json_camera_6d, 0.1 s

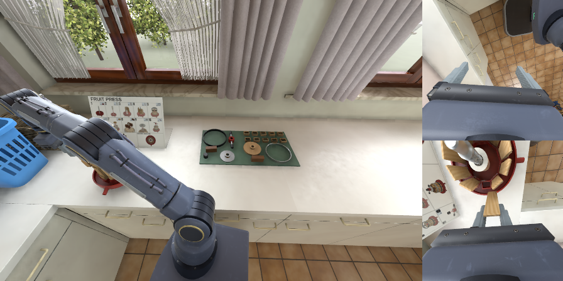R -568 42 587, 0 70 72, -3 72 -70, 27. L -501 295 104, 1 69 72, 89 32 -32, 110. Base. Head -78 46. Camera 663, 0 -69 -72
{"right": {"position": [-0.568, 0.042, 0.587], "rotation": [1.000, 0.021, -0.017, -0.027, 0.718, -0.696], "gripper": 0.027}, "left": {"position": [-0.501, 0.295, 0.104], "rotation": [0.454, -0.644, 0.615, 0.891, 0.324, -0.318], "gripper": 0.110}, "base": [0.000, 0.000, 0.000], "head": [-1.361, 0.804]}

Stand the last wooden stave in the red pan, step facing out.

{"right": {"position": [-0.554, 0.039, 0.611], "rotation": [1.000, 0.022, -0.016, -0.027, 0.720, -0.693], "gripper": 0.000}, "left": {"position": [-0.501, 0.294, 0.104], "rotation": [0.454, -0.644, 0.616, 0.891, 0.324, -0.318], "gripper": 0.110}, "base": [0.000, 0.000, 0.000], "head": [-1.361, 0.804]}
